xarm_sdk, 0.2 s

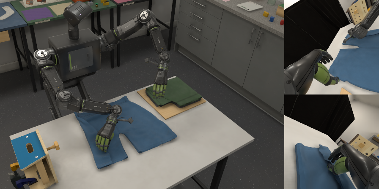R 630 -120 26, 30 -39 -87, 54 -69 49, 10, tips 15 34 124, 21 60 125, 4 58 125, -12 58 122, -28 59 109. L 540 272 195, 17 -17 -97, -69 69 -24, 62, tips 15 -8 125, 21 -85 125, 4 -85 125, -13 -86 121, -28 -88 109. Base. Camera 1663 -645 1315, -64 46 -62, 56 83 5
right.set_servo_cartesian([629.7, -120.1, 25.7, 150.4, 0.3, 37.8])
right.set_gripper_position(86)
right.move_thumb(15.3, 34.1, 124.1)
right.move_index(20.9, 59.8, 125.2)
right.move_middle(4.1, 57.9, 125.3)
right.move_ring(-12.2, 57.5, 121.7)
right.move_little(-27.6, 59.5, 109.2)
left.set_servo_cartesian([540.3, 272.5, 195.5, -166.0, 0.0, -135.1])
left.set_gripper_position(548)
left.move_thumb(14.7, -8.2, 124.7)
left.move_index(21.0, -85.0, 125.2)
left.move_middle(3.6, -85.1, 125.0)
left.move_ring(-12.5, -85.8, 121.5)
left.move_little(-28.1, -87.8, 109.5)
base.move(0.0, 0.0, 0.0)

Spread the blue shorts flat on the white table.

right.set_servo_cartesian([629.1, -119.4, 25.7, 150.5, 0.3, 37.9])
right.set_gripper_position(20)
right.move_thumb(15.2, 38.1, 124.1)
right.move_index(20.9, 55.3, 125.2)
right.move_middle(4.1, 53.1, 125.3)
right.move_ring(-12.2, 52.6, 121.7)
right.move_little(-27.6, 54.6, 109.2)
left.set_servo_cartesian([540.2, 272.5, 195.5, -166.1, 0.0, -135.1])
left.set_gripper_position(549)
left.move_thumb(14.8, -8.6, 124.7)
left.move_index(21.0, -84.8, 125.2)
left.move_middle(3.7, -85.0, 125.0)
left.move_ring(-12.4, -85.6, 121.5)
left.move_little(-27.8, -87.0, 109.5)
